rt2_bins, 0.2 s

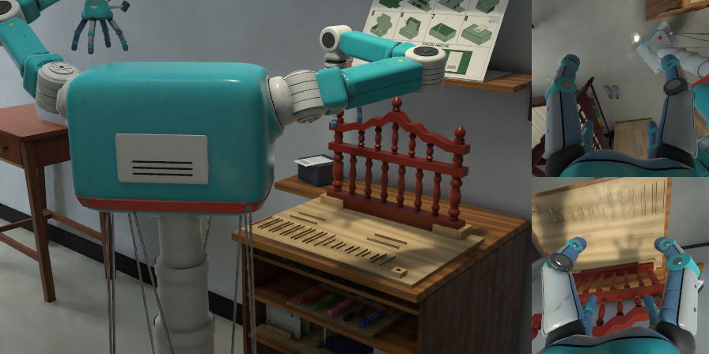R 388 -344 322, 0 0 -100, 100 0 0, 114, tips 0 -64 123, 64 0 123, 0 64 123, -64 0 123. L 439 312 505, 0 0 -100, 0 -100 0, 126, tips 0 73 123, 73 0 123, 0 -73 123, -73 0 123. Base. Camera -1501 -368 746, 95 11 -30, 11 -99 -1

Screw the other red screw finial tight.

1 128 128 128 128 128 128 24 128 128 128 128 128 128 128 128 128 128 128 128 128 128 128 128 128 128 0 128 128 128 128 128 128 128 128 128 128 128 128 128 128 128
